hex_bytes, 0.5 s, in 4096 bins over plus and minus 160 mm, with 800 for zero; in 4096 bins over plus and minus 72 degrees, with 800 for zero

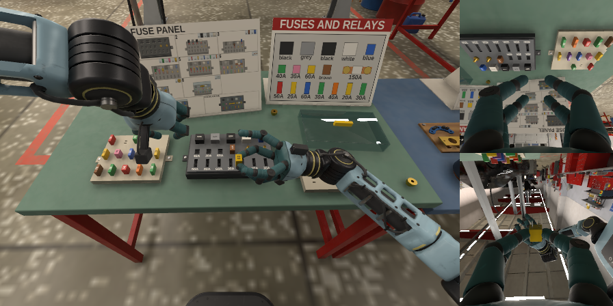R 31 355 270, -98 -20 -3, 3 -1 -100, 13, tips 18 -15 131, 19 14 130, -19 51 133, -19 -51 133. L -132 308 314, -1 87 49, -100 -1 0, 24, tips 19 20 131, 19 -20 131, -19 -20 131, -19 20 131. Base. Head 0 52. Camera 541, 0 78 62, 100 0 0

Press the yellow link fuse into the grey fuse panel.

7FC8067EA800800800FFF8008008008008008008008008008008008008E72CA76A7FB7F27F0C91800800800800800800800800800800800800800800800800800
